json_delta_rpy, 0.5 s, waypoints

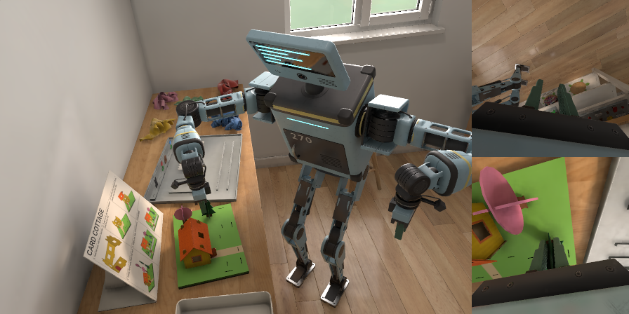R 513 -269 66, -4 2 -100, -67 -75 1, 14. L 331 417 151, 0 0 -100, 100 0 0, 30. Base. Camera 1228 553 1036, -62 -54 -57, -60 79 -10

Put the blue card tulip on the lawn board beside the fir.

{"right": {"position": {"x": -0.1, "y": -0.3, "z": 32.4}, "rotation": {"roll": -0.1, "pitch": -0.2, "yaw": -0.5}, "grip": 0.27}, "left": {"position": {"x": 0.0, "y": 0.0, "z": 0.5}}, "base": {"forward": 0.1, "left": -0.1, "turn_left": 0.0}}
